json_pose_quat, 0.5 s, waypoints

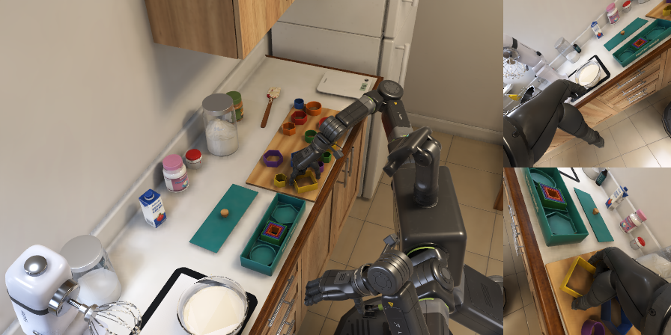R 388 -271 39, 0 0 -100, 94 35 0, 59, tips 15 -4 125, 15 97 125, 6 43 74, -10 40 66, -22 40 59. L 301 373 284, 0 0 -100, -94 34 0, 96, tips 15 12 123, 21 -106 124, 4 -106 125, -13 -107 122, -28 -104 102. Base. Camera 372 1023 1331, 11 -72 -69, -99 -10 -6
{"right": {"position": [0.388, -0.271, 0.039], "rotation": [0.001, -0.569, -0.823, 0.001], "gripper": 0.059, "thumb": [0.015, -0.004, 0.125], "index": [0.015, 0.097, 0.125], "middle": [0.006, 0.043, 0.074], "ring": [-0.010, 0.040, 0.066], "little": [-0.022, 0.040, 0.059]}, "left": {"position": [0.301, 0.373, 0.284], "rotation": [0.001, -0.574, 0.819, 0.000], "gripper": 0.096, "thumb": [0.015, 0.012, 0.123], "index": [0.021, -0.106, 0.124], "middle": [0.004, -0.106, 0.125], "ring": [-0.013, -0.107, 0.122], "little": [-0.028, -0.104, 0.102]}, "base": [0.000, 0.000, 0.000]}

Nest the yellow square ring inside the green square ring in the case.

{"right": {"gripper": 0.033, "thumb": [0.016, 0.003, 0.125], "index": [0.015, 0.087, 0.126], "little": [-0.021, 0.040, 0.059]}}
